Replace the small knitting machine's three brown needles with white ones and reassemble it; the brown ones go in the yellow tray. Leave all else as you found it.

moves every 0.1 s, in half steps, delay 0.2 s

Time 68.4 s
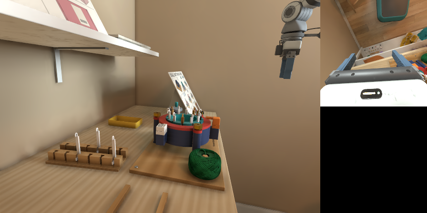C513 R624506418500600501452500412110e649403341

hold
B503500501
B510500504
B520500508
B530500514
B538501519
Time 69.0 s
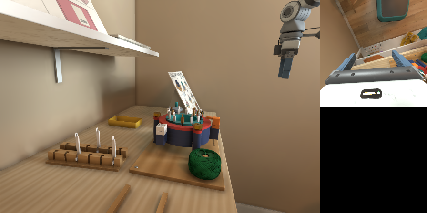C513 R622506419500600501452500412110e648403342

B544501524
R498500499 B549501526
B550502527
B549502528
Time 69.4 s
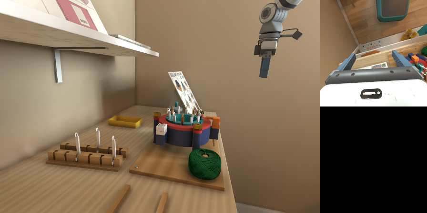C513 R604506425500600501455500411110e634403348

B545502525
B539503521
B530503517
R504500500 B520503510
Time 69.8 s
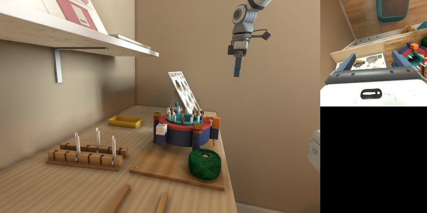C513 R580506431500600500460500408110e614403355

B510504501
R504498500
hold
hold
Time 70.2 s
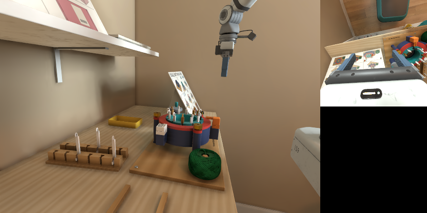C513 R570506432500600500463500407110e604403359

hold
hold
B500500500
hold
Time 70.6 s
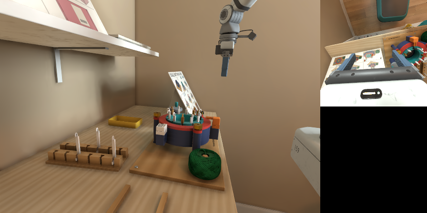C513 R570506432500600500463500407110e604403359

R500498500e502506496
Re503512493
Re504518491
Re505522489
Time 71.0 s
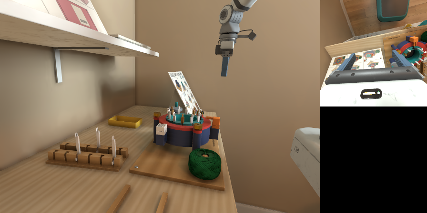C513 R570506432500600500463500407110e604404358

Re505526489
Re506530487
Re506534487
R499498502e507538485
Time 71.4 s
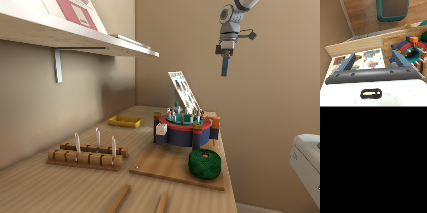C513 R570506432500600501463500407110e605408356

Re507540485
Re506540487
Re506540487
Re505540489
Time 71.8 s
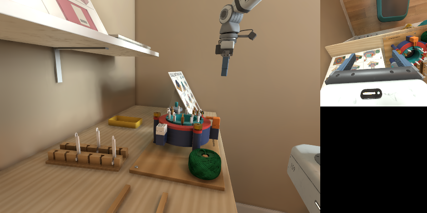C513 R570506432500600501463501407110e607416353

Re505540489
Re504540491
Re503540493
R500500500e503540493
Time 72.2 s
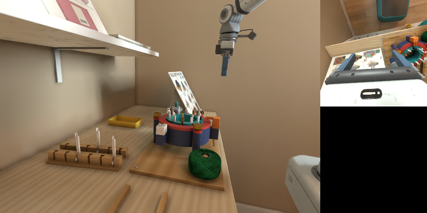C513 R570506432500600501463501407110e608424351

Re502534495
R500500500e502528496
R500502500e501520498
Re501516498
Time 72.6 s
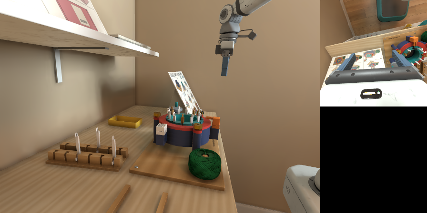C513 R570506432500600500463500407110e608432349

hold
hold
hold
hold
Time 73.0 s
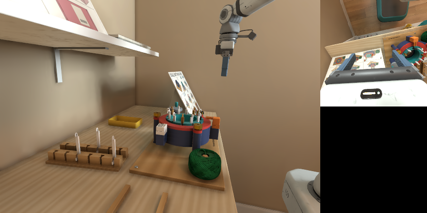C513 R570506432500600501463500407110e609435349

R493504490500500500460
R485506476500498500460
R471508452500496500460
R460512429500494500460
R448516411500494500460
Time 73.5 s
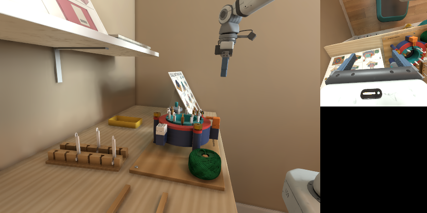C513 R569507430500600501464500407105e609435348

R443520402500492500460
R441520397498492499460
R439520396497492501500
R440522399497492501500
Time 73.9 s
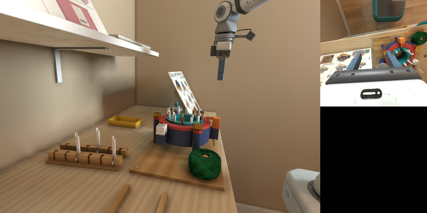C513 R559510413500600501468501405069e612434339

R444528405499492502500
R457542426
R472554450498496499500
R486552478498498499500
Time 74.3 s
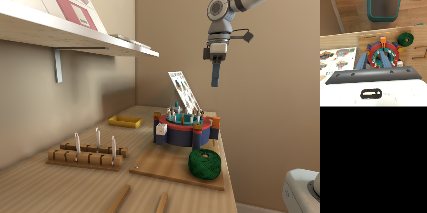C513 R548515392500600501474501404038e615433334

R494538493
R499518497
R500506500
hold
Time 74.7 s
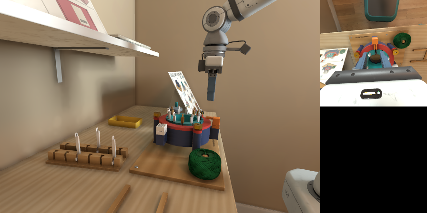C513 R544525386501600500475500403038e613433335

hold
hold
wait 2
R506510496
R515522491
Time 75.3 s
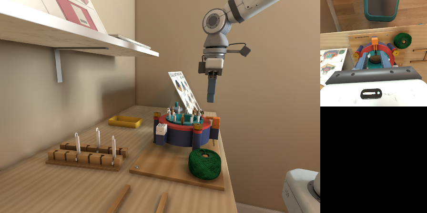C513 R544526386500600500475500403038e613433335

R524538487499500502500
R526552486
R518560489
R510558493
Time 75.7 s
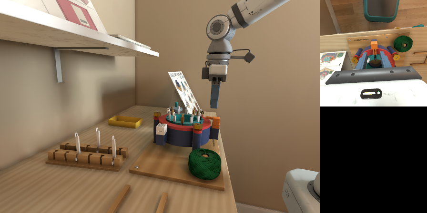C513 R546530384500600500475500403038e614433334

R503548499
R500534500
R500518500
R500506500502502501500
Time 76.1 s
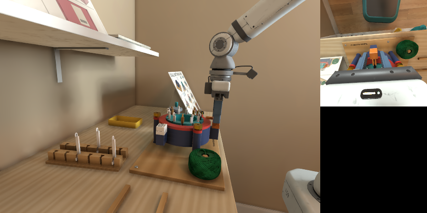C513 R549542383499600500475500403038e612434336

hold
R500500500500500500500
hold
R500498500500500500462
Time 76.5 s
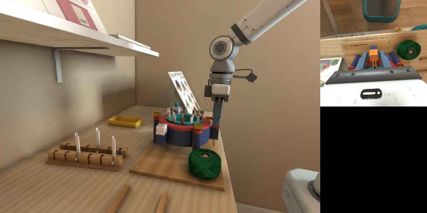C513 R549544383499600500474500403038e611434337

hold
hold
hold
hold
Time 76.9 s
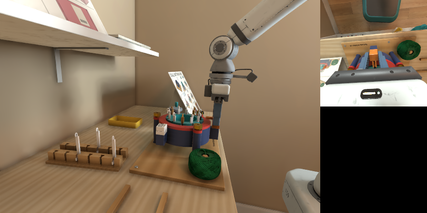C513 R549544383499600500474500403024e611434337

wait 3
R500492500
R500484500
R500474500
R500466500
R499452502
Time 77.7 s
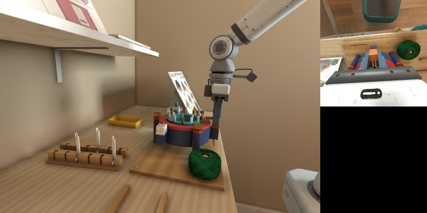C513 R549543383499600500474500403023e611434336

R500436504500496500500
R503442512500484500500
R507464523498470499500
R513486539498452499500
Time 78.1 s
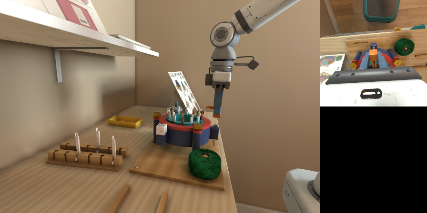C513 R549533383499600500475500403023e616433333

R518498552500434500500
R521504564500418500500
R523508572501410498500
R522512567503416499500
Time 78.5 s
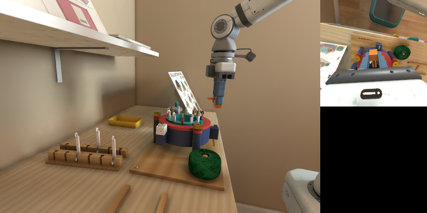C513 R551528390499600499508499400023e615433334

R519520555502430501500
R513546534500452500500
R506576520500472500500
R502606510500486500500
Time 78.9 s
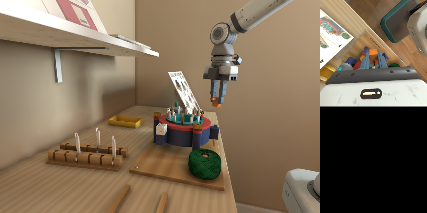C513 R556531403500600499561500421023e610434340

R501616503502496501500
R500608500
R501586498
R501558498
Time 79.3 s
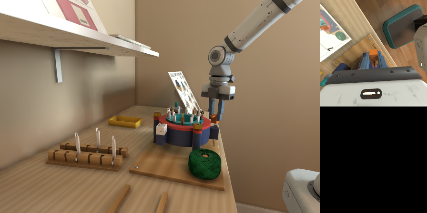C513 R556550407500600499571499430023e602436350

R501534498
R500514500
R500504500500500500513
R500502500
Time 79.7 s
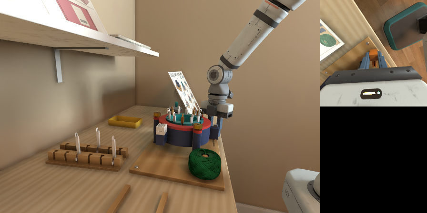C513 R556564406500600500571500429023e596438357

hold
hold
hold
hold
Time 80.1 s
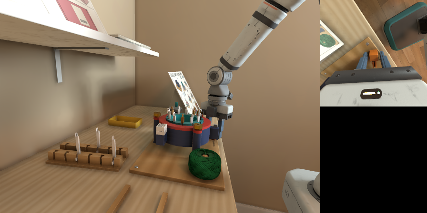C513 R556565406500600500571500429036e596439357

R500484500
R500470500
R500456500500506500500
R500452500500514500500
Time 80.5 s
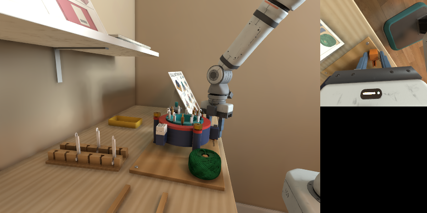C513 R556563406500600500571500429036e597438357

R499460502500532500500
R500472500500552500500
R499474502500576500500
R500468500500592500500
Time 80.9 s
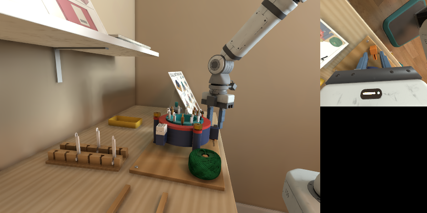C513 R556554406500600500558500419036e601436352

R500464500500604500500
R500464500501610498500
R500464500499614497500
R500462500500614500500
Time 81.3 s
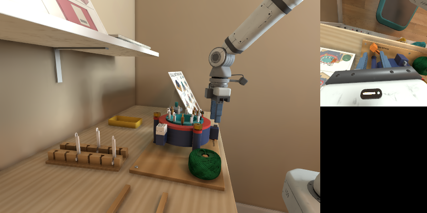C513 R556548406499600500495500400036e603435348

R500462500500614500500
R500462500500614500500
R499462502500614500500
R500464500500614500500
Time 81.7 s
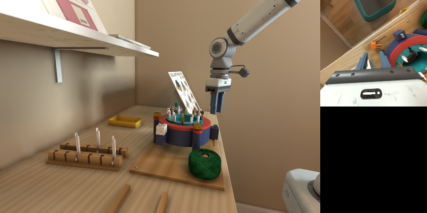C513 R556540406500600500424500435036e606435345

R498466499500612500500
R493470501500612500500
R487476501500614500500
R479484502500614500495
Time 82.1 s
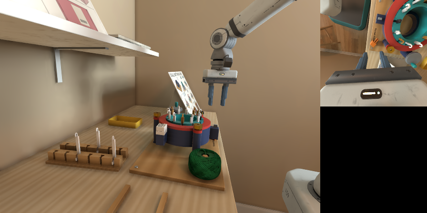C513 R556532406500600500400500510036e609434342

R471494500498614499500
R467498500500614500500
R464500501500614500500
R464502501500610500500
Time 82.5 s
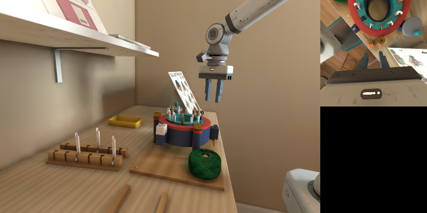C513 R551530407500600500439500579031e608434343

R467504500500602500500
R470504499500590500500
R478502501500570500500
R484504502500552500500
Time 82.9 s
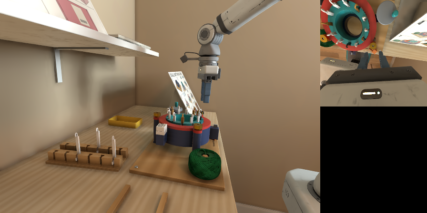C513 R545530407500600500502500600031e604435346

R491512500500530500500
R496518498500514500500
R500516500
R500506500
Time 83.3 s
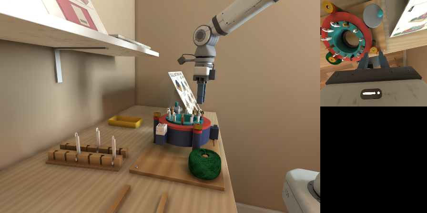C513 R541532407500600500541500591031e601436347

hold
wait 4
R500508500
R500518500
R501530498
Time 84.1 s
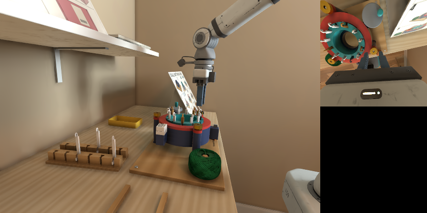C513 R541533407500600500542500591031e601436348

R501536498502500501500
R500534500
R500526500
hold
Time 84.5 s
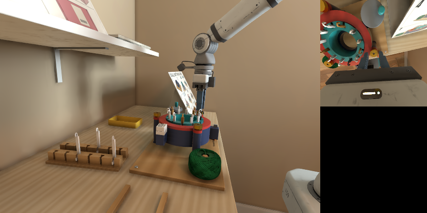C513 R541539406500600500542500591031e599436349

hold
R500500500
hold
R500500500500500500469
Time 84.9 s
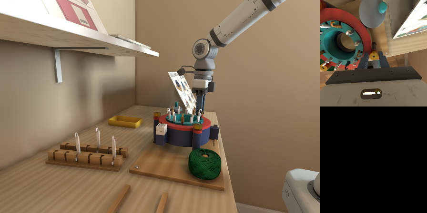C513 R541542406500600500542500591031e598437351

R502500501500496500500
R502500501500486500500
R500500500500448500500
R500498500500408500500
R500498500500384500500
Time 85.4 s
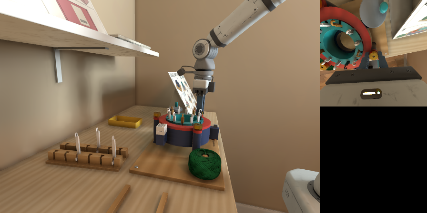C513 R541542407500600500538500593025e598437351

R500498500500378500500
R500498500500378500500
R500498500500380500500
R500498500500380500500
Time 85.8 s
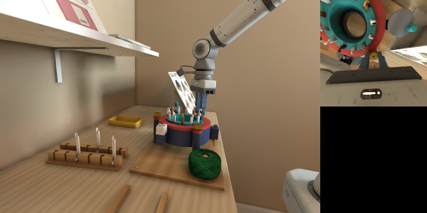C513 R541542407500600500466499594024e598437351

R500498500500380500500
R500498500500378500500
R500498500499378502500
R500498500499380502500
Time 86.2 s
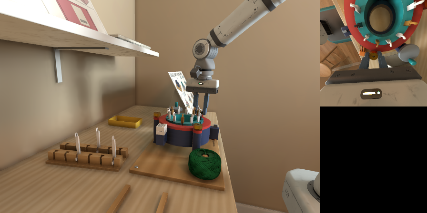C513 R541542407500600500407500535024e598437351

R500498500499380502500
R500498500499380502500
R500498500499380502500
R500498500499378502500
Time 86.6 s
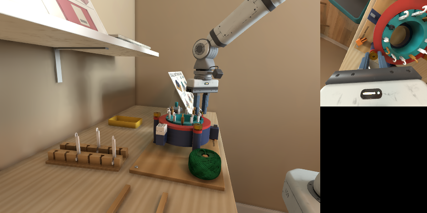C513 R541542407500600500412500452024e598437351

R498498499499378502500
R498498499499380502500
R498498499499380502500
R500498500499380502500
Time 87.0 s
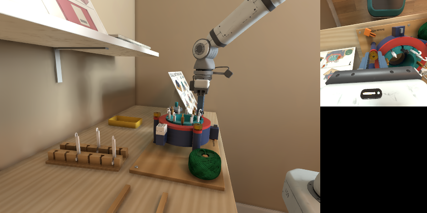C513 R541542407500600500479500402024e598437351

R500498500500378500500
R500498500500378500500
R500498500500380500500
R500498500500380500500
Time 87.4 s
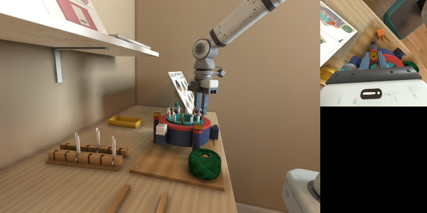C513 R541542407500600500561500421024e598437351

R500498500500378500500
R500498500499378502500
R500498500499388502510
R500498500500430500507
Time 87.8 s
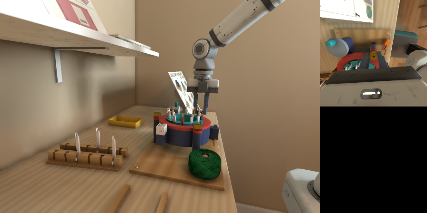C513 R541542407500600500600500494024e598437351

R500498500500484500500
R500500500499550502500
R500500500499598502500
R501500498500620500500
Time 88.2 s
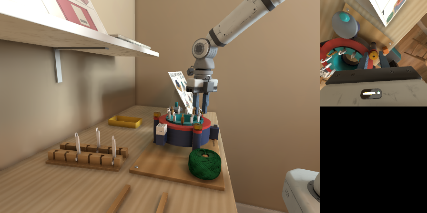C513 R541542407501600500590499543031e598437351

R501500498501624498500
R500500500500626500500
R500500500500626500500
R500500500498626499500
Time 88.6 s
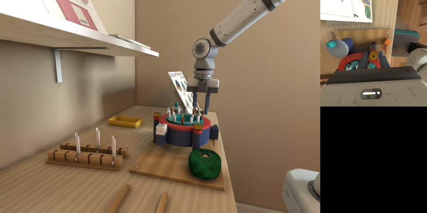C513 R541542406500600500595500469031e598437351

R500500500498626499500
R500500500500626500500
R500498500500626500500
R500498500500626500500
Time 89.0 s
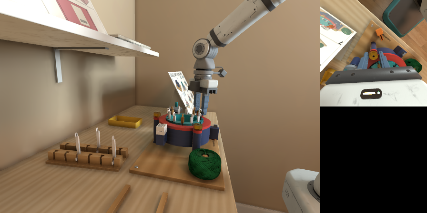C513 R541542407499600499534500406031e598437351

R500500500500626500500
R500500500498624499500
R500500500498624499500
R500500500500626500500
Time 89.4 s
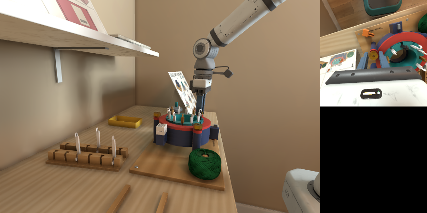C513 R541542407499600500448500415031e598437350

R500500500500626500500
R500498500500626500500
R500500500498626499500
R500500500500626500500
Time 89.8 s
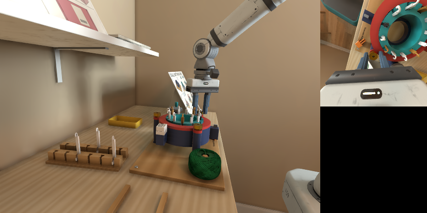C513 R541542406499600500401499487031e598437350

R500500500500626500500
R500500500500624500500
R500500500500624500500
R500500500500626500500
